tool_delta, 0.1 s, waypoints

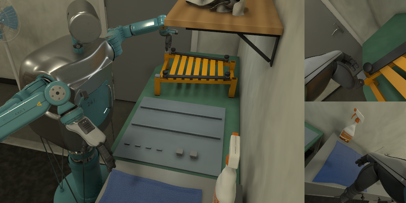R -169 589 565, 0 100 0, 80 0 -60, 96, tips 15 -12 123, 21 106 124, 4 106 125. L 95 695 1632, 0 100 0, -22 0 -97, 38, tips 15 -20 125, 24 -73 126, 6 -73 126. Base. Camera 852, 0 57 82, 100 1 0

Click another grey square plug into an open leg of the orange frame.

R500500499i500500500 L512515475500500500501t500499500i500500500m500500500 B500500500
